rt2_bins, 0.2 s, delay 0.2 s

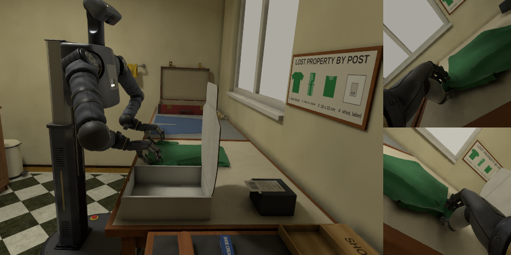R 331 -113 24, 52 8 -85, 84 13 53, 27, tips 15 27 124, 21 69 125, 4 69 125, -12 69 122, -28 71 109. L 314 182 25, 53 0 -85, -85 1 -53, 29, tips 15 -25 124, 21 -69 125, 4 -69 125, -12 -70 122, -28 -72 110. Base. Camera 495 -1186 442, 0 97 -23, 100 1 5

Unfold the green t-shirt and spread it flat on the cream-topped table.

0 127 128 129 128 128 129 126 129 123 128 128 131 128 128 131 128 128 131 128 128 131 128 127 128 128 128 127 128 132 128 132 128 128 126 128 128 126 128 128 126 128 128 126 128 128 128 128
